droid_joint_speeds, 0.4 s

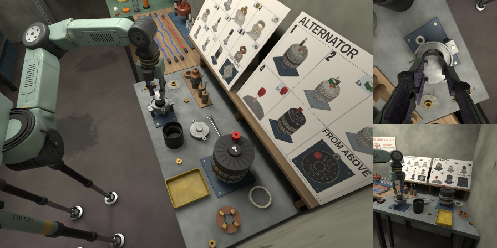R joints -81 108 74 112 67 97 -96, 623 149 135, 0 0 -100, -87 49 0, 32. Torso joints 583. Base. Camera 562 -398 679, 17 54 -82, 93 -35 -4

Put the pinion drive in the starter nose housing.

[-0.01, -0.01, 0.01, 0.02, 0.01, -0.01, -0.01, 0.81, 0.000, 0.000, 0.000, 0.000]
